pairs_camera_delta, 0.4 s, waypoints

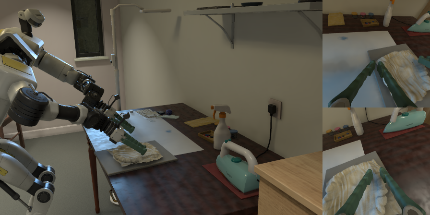R -84 189 1463, 78 56 27, 14 26 -96, 22. L -153 112 1664, 80 59 14, -2 26 -96, 7. Camera 1379, -3 -96 -27

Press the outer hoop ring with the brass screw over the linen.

R: position x=+78 y=-18 z=+53 rotation rx=-0.4 ry=-9.3 rz=-2.6 grip=+41 | L: position x=-33 y=-53 z=+35 rotation rx=+0.3 ry=+9.9 rz=+0.6 grip=+33
